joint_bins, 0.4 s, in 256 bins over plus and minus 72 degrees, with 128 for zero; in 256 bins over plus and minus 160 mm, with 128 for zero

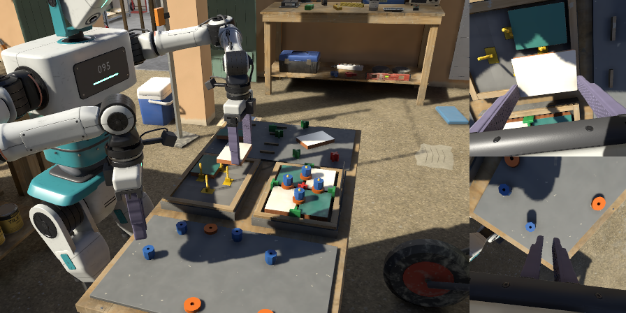R joints 93 57 -85 96 -87 98 2, 477 -321 126, 0 0 -100, 60 -80 0, 18. L joints 100 27 -100 88 98 -85 68, 505 118 99, 2 1 -100, -14 99 0, 109. Torso joints 368. Camera 969 -827 659, -40 78 -48, 90 44 -4

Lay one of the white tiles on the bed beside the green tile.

128 128 128 128 128 128 128 36 126 128 128 129 127 130 128 198 128
